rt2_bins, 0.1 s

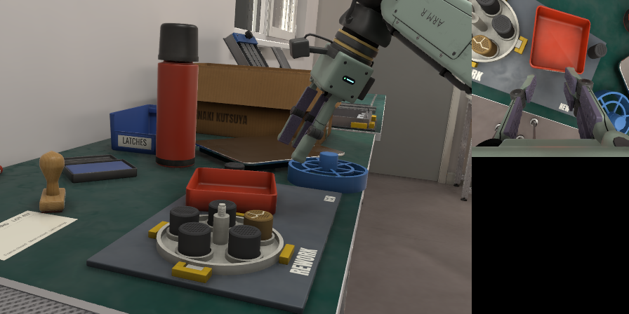R 564 191 118, 41 8 -91, 60 -78 20, 46. Camera 285 819 247, 51 -83 -23, -84 -54 6

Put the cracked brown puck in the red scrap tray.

0 126 143 128 135 123 118 158
